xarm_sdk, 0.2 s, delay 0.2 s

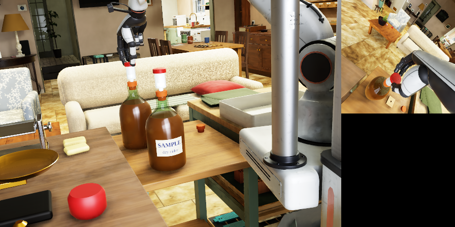R 702 468 361, -1 0 -100, 94 34 -1, 36, tips 22 38 176, 34 97 177, 8 96 177, -14 60 80, -31 60 72. Base. Camera -729 451 531, 96 -9 -27, -11 -99 -8
arm.set_servo_cartesian([702.3, 468.4, 361.0, -179.2, -0.2, 110.1])
arm.set_gripper_position(227)
arm.move_thumb(21.9, 38.5, 175.9)
arm.move_index(34.0, 96.7, 177.2)
arm.move_middle(8.3, 95.8, 177.5)
arm.move_ring(-14.1, 60.3, 79.8)
arm.move_little(-31.3, 59.8, 72.4)
base.move(0.0, 0.0, 0.0)

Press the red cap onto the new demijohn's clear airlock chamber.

arm.set_servo_cartesian([701.8, 468.2, 352.1, -178.8, -0.1, 110.1])
arm.set_gripper_position(135)
arm.move_thumb(23.9, 63.4, 168.6)
arm.move_index(32.3, 84.8, 174.3)
arm.move_middle(8.1, 82.7, 173.2)
arm.move_ring(-14.3, 60.6, 79.7)
arm.move_little(-30.8, 59.8, 72.3)
base.move(0.1, 0.0, 0.0)
